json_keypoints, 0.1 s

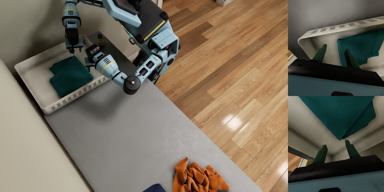R 503 -185 157, -1 -25 -97, 94 -34 8, 57. L 472 35 156, 1 -17 -99, 94 -33 7, 57. Base. Camera 822 974 1367, -35 -40 -84, -81 58 6
{"right": {"points": [503.9, -155.0, 273.1, 466.5, -172.5, 154.0, 539.0, -198.4, 160.1]}, "left": {"points": [471.1, 55.0, 274.0, 508.4, 21.7, 158.4, 436.1, 47.4, 153.2]}, "base": [0.0, 0.0, 0.000]}

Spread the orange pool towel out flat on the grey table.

{"right": {"points": [504.0, -146.7, 288.0, 467.8, -155.6, 167.6, 535.5, -192.1, 174.7]}, "left": {"points": [471.8, 67.5, 288.6, 505.7, 31.6, 172.3, 436.4, 68.8, 167.3]}, "base": [-0.1, 0.2, 0.000]}
